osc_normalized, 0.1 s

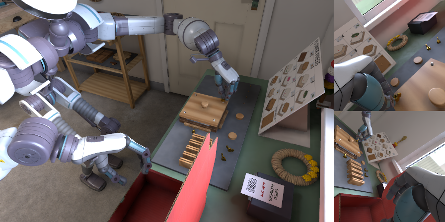R 740 -364 209, 47 0 -88, 57 76 31, 46, tips 22 25 153, 30 92 154, 6 91 154. L 846 200 87, 5 -2 -100, -97 25 -6, 0, tips 21 -50 153, 25 -67 155, 9 -56 79. Base. Camera 1015 -611 740, -38 64 -67, 89 45 -7

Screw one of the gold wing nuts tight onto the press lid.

[0.000, 0.000, 0.000, 0.000, 0.000, 0.000, 0.22, 0.000, 0.000, 0.000, 0.000, 0.000, 0.000, 0.000, 0.000, 0.000, -0.001, 0.000, 0.003, 0.000, 0.000, 0.000, 1.00, -0.005, 0.027, 0.008, -0.007, -0.027, 0.008, 0.000, 0.000, 0.000, 0.000, 0.000, 0.000]
